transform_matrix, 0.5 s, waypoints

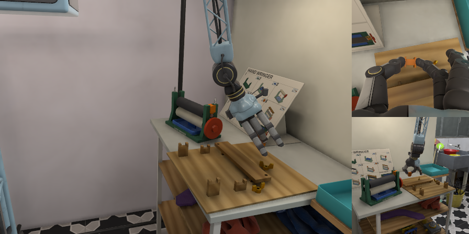R 772 233 94, 54 -15 -83, -22 -98 4, 22, tips 0 -24 175, 30 96 175, 0 22 177, -30 97 176. Camera 203 -541 471, 28 90 -33, 96 -29 3
matrix: 0.815 -0.217 0.538 0.772 -0.161 -0.976 -0.149 0.233 0.557 0.035 -0.829 0.094; gripper: 0.022; thumb: 0.000 -0.024 0.175; index: 0.030 0.096 0.175; middle: 0.000 0.022 0.177; ring: -0.030 0.097 0.176

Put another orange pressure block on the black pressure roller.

matrix: 0.829 -0.110 0.548 0.736 -0.071 -0.993 -0.092 0.316 0.555 0.038 -0.831 0.188; gripper: 0.008; thumb: 0.000 0.005 0.162; index: 0.030 0.095 0.176; middle: 0.000 -0.023 0.153; ring: -0.030 0.094 0.177
